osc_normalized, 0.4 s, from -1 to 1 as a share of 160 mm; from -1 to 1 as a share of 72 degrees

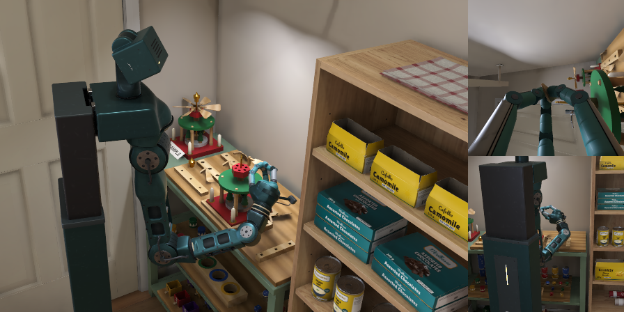R 460 104 233, 27 92 29, -59 39 -70, 0, tips 0 -7 152, 9 5 152, -5 3 151. Base. Camera -140 -1405 1193, 27 82 -50, 96 -29 4

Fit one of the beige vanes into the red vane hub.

[-0.079, -0.013, -0.023, -0.010, -0.006, -0.003, 0.90, 0.000, 0.000, 0.000, 0.000, 0.000, 0.000, 0.000, 0.000, 0.000, 0.000, 0.000, 0.000]
